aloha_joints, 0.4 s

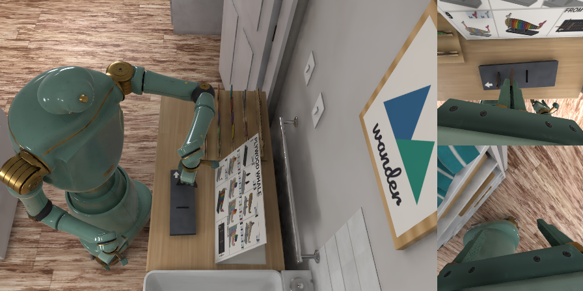R joints -4 5 -8 107 39 -112 45, 320 -221 610, 0 0 -100, 0 -100 0, 110. L joints 93 29 -79 102 128 -123 132, 486 110 950, -1 1 -100, 29 -96 -1, 4. Torso joints 270. Base. Camera 842 -410 2200, -24 48 -85, 85 52 5
[1.625, 0.508, -1.379, 1.776, 2.238, -2.154, 2.297, 0.03, -0.073, 0.082, -0.137, 1.860, 0.675, -1.946, 0.788, 1.00, 0.270, 0.000, 0.000, 0.000]

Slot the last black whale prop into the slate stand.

[1.591, 0.324, -1.463, 1.651, 2.083, -2.005, 2.573, 0.00, -0.074, 0.080, -0.136, 1.866, 0.676, -1.951, 0.789, 1.00, 0.269, 0.000, 0.000, -0.001]
